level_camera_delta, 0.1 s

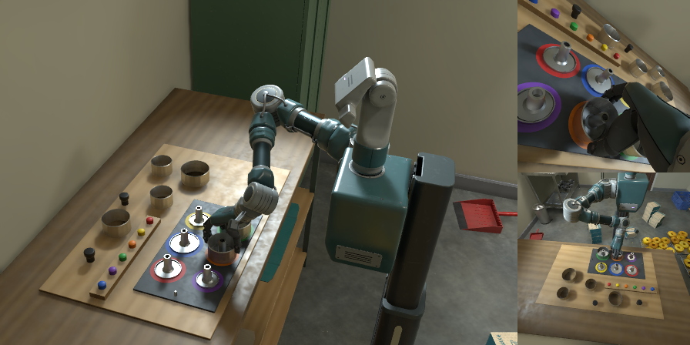R -55 1083 1184, 0 100 1, -86 0 51, 78, tips 14 0 124, 25 93 125, 6 92 125, -10 43 56, -22 42 51. Base. Camera 1135, 2 58 82, 100 -4 0

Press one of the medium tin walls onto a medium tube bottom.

R501500499499500499502t500499500i500502500m500501500r500499501l501499501 B500500500
